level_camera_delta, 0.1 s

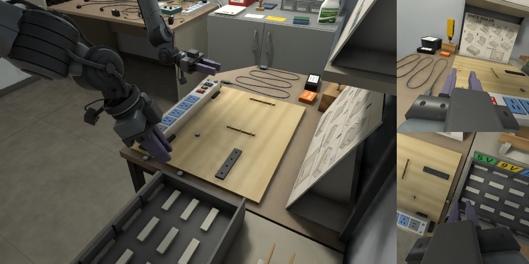R -83 375 399, 42 91 0, -1 0 -100, 16. L 50 432 905, 86 8 -51, -51 0 -86, 31. Base. Camera 531, -2 63 78, 100 3 0

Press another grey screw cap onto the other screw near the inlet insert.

R500500500 L499471497501503501500 B500500500
